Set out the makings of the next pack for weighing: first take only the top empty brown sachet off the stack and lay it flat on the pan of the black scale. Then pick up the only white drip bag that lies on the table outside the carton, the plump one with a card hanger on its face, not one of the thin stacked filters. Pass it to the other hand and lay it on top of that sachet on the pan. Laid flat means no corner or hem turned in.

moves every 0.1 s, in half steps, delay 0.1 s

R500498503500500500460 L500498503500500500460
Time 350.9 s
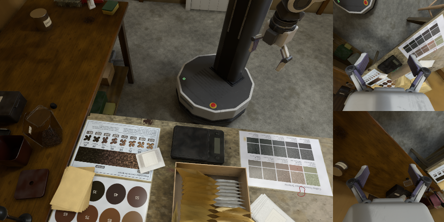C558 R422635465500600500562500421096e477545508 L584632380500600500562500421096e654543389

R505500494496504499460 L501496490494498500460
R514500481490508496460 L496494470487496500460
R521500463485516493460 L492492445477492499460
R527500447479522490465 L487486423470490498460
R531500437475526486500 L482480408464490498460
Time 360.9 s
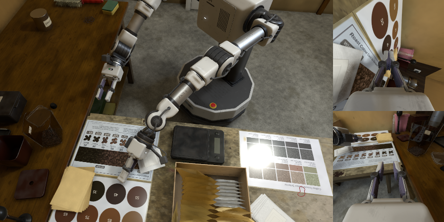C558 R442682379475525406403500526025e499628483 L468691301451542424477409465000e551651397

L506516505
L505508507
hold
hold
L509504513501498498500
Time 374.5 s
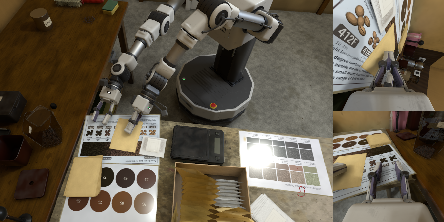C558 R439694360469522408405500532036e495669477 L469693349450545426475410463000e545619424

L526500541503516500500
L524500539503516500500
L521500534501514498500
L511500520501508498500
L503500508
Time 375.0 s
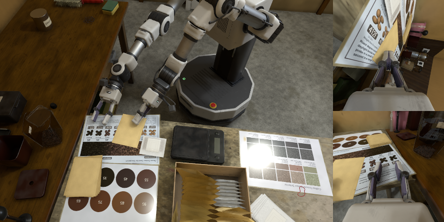C558 R439694360469522408405499532036e495669477 L475693359441546434469411466000e549611428

hold
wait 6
L500492500
L497486497
L487484481500492500500
L478488465499482502500
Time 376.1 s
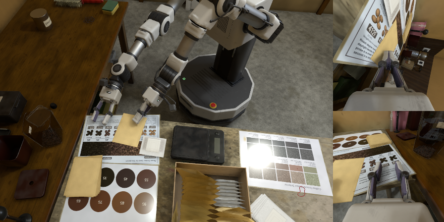C558 R439694360469522408405500532036e495669477 L475692359441546434469411466000e550609428

L472498460499478502500
L475508465497478500500
L484514478497486500500
L495514496
L505508510500502500500
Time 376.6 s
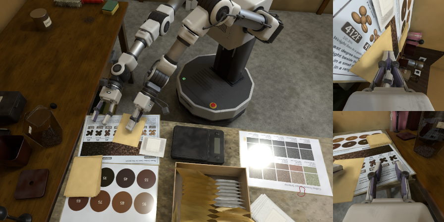C558 R439694360469522408405500532036e495669477 L470693350451545425475411462000e546617426

L511504518500508500500
L516500522500512500500
L516500522501512498500
L514500523501512498500
L514500523501512498500
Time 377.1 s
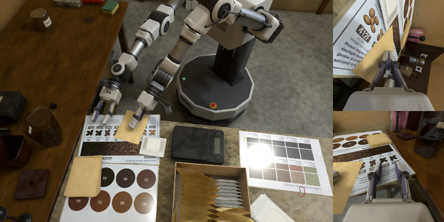C558 R439694360469522408405500532036e495669477 L472693354447545429472411464000e547614427

L514500520501512498500
L513500519503510500500
L508502512
hold
hold
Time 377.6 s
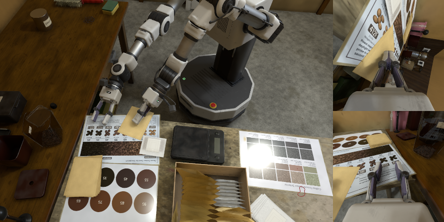C558 R439694360469522408405499532036e495669477 L475693359441546434469411466000e550610428

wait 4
R502508507 L500496500
R502498507e500488500 L500486500e498490496
R502480507e500470500 L500470500e498474496
R503458508e500454500 L500452503e500460497
R505442510e500442500 L502442504e501454498
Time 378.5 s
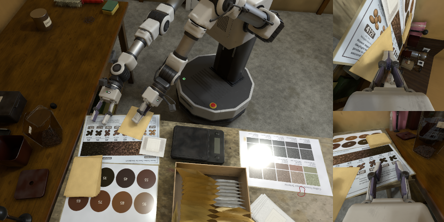C558 R438692360469524408405500532036e495667477 L475691359441547434469412465000e550607428

R505442510e500444500 L502442504e500454497
R503446508e500452500 L502450501e498458496
R505454507e500460500 L502456501e497462495
R505454507e500460500 L502456501e497462495
R503454508e500460500 L500454503e497462495
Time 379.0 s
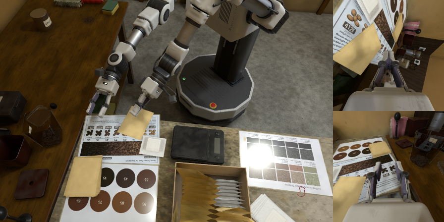C558 R438679360469524408405500532036e495652477 L475677359441547434469412465000e550594428

R503452508e499458502 L500452503e497462495
R503456508e499462502 L500456503e497464495
R503460508e500466500 L502460501e495466493
R503468508e499474502 L502468501e494470492
R503480508 L502480501e494484492
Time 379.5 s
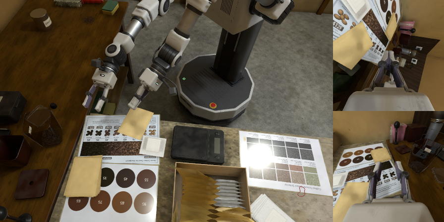C558 R438668360469524408405500532036e495641477 L475666359441547434469412465000e550583428

hold
hold
R505496507
L502494504
hold
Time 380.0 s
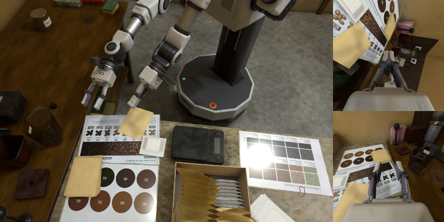C558 R438666360469524408405500532036e495640477 L475664359441547434469412465000e550580428

L503500505499502502524
L507512514496502502500
L515524526493500505500
L520538541489500509500
L526550552488502511500
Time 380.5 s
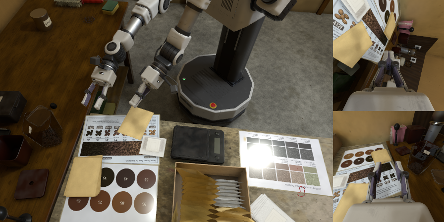C558 R438666359469524408405500532036e495640477 L477667361440544433470410468000e548581429

L528556556487502512500
L530558557485502514500
L530560557485502514500
L528560550487502512500
L520560535488502511500
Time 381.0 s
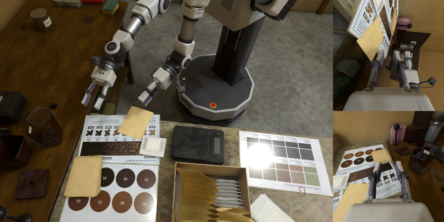C558 R438666360469524408405500532036e495640477 L484681375435529430480404479024e539592435

L508558518491500508500
L503550505495500506500
L502536504496500505500
L503518503
hold
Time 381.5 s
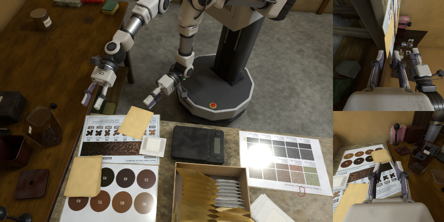C558 R438666359469524408405500532036e495640477 L486695380433520429486402486024e533607433

hold
hold
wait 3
L502496504
hold
L500496503
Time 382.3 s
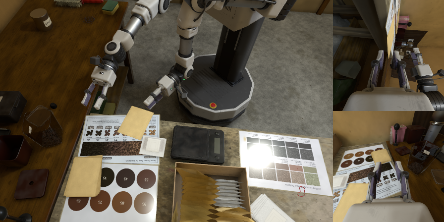C558 R438666360469524408405500532036e495640477 L486695380432519429486402486024e533608433

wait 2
L500498500499500502500
L492500491
L483504480497500503500
L478506476496500505500
L480506480
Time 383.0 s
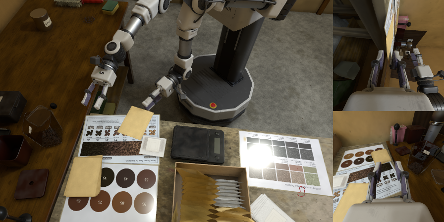C558 R438665360469524408405500532036e495640477 L484696378432518428488402487024e533609431

L489500488
L497498497
hold
L500498503497500500476
hold
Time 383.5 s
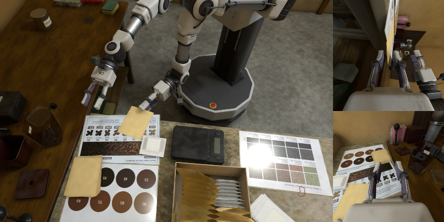C558 R438665360469524408405500532036e495640477 L481697375432516428489401489024e533612428

L502498501500500500500
hold
hold
hold
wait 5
L503478500499500502500
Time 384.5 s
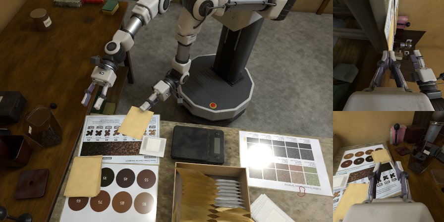C558 R438666360469524408405500532036e495640477 L481696374432515428489401489002e533612428

L504456498497498503500
L508434497496496505500
L511420494493494505500
L522416487493492505500
L538422477495490503500
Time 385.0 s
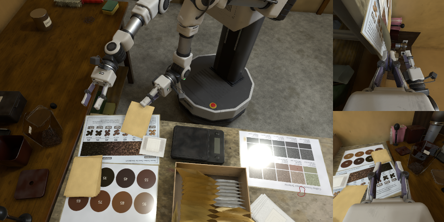C558 R438666360469524408405500532036e495640477 L483685373433512426492401491002e535603431

L560438467497486503500
L576454458499484502500
L587470451500482500500
L590478451501482498500
L591484449501482498500
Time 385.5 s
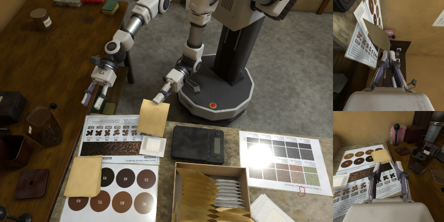C558 R438665360469524408405500532036e495640477 L499670365442510419494401492002e544589426

L591490449501482498500
L587496451503482500500
L582498454503484500500
L564498466501488498500
L544498477501492498500
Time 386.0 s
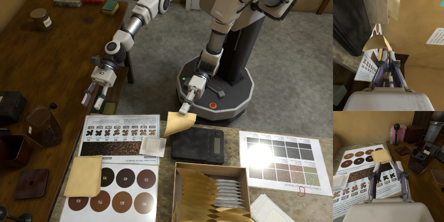C558 R438666359469524408405500532036e495640477 L521668352455513412494401489002e560584408

L522498490
L510498498500496500500
hold
hold
L500480500501498498500
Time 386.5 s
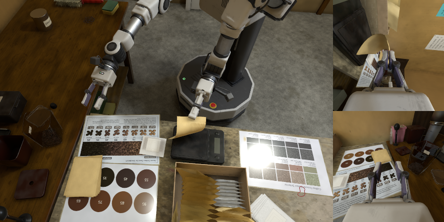C558 R438666359469524408405500532036e495640477 L527668348458514410494401488001e565584403

L498462499
L498442493500496500500
L499424483496496502500
L503492508499500502500
R510488519 L505492510493500505500
